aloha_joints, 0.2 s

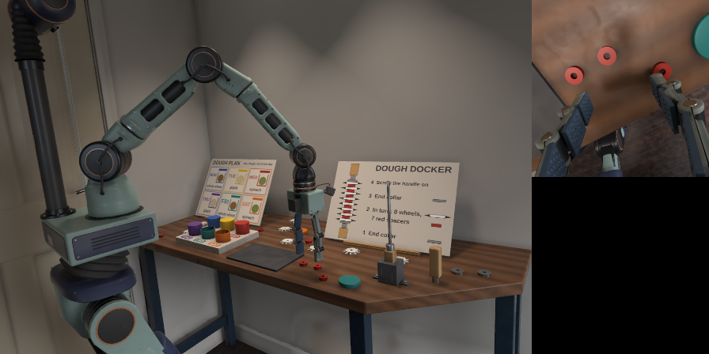R joints 38 47 1 95 -1 38 -29, 452 -318 71, 0 0 -100, -12 -99 0, 69. Torso joints 392. Base. Camera -298 -1020 472, 65 74 -17, 74 -66 -8
[0.665, 0.819, 0.024, 1.666, -0.023, 0.655, -0.513, 0.50, 0.392, 0.000, 0.000, 0.000]

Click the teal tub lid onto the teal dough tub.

[0.714, 0.895, 0.000, 1.519, -0.006, 0.717, -0.504, 0.50, 0.392, 0.000, 0.000, 0.000]
